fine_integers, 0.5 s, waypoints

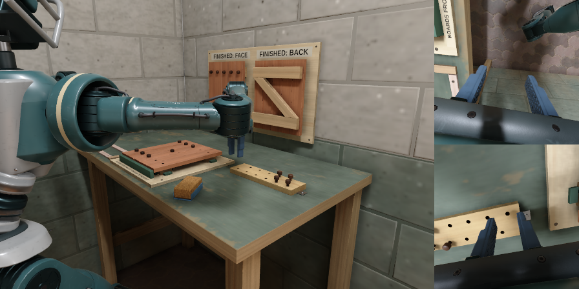R 439 -454 79, 0 0 -100, 50 87 0, 32. L 303 104 116, 1 0 -100, -80 61 0, 61. Base. Camera -481 -709 361, 91 32 -26, 33 -94 -1
43902,-45354,7947,-8097,-30295,-41,3236,30332,10357,11550,-13903,28070,0,6062,0,0,0

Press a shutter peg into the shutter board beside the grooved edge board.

41643,-58712,7368,-8112,-30297,18,3236,30331,10357,11540,-13901,28070,8,6062,2,1,0
